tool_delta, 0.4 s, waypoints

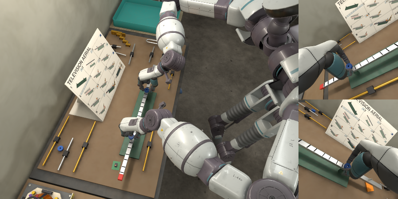R 33 1011 819, 0 100 1, -97 0 23, 9, tips 22 38 153, 23 78 155, 9 56 78. L -37 995 527, 0 100 0, 97 0 -23, 9, tips 22 -38 153, 24 -81 154, 9 -56 79. Base. Camera 1119, 4 80 59, 100 -5 0

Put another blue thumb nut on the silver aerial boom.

R500500500500501501491t502513497i502487496m500499501 L499504506500500500491t501489497i501510497m500501501 B500500500
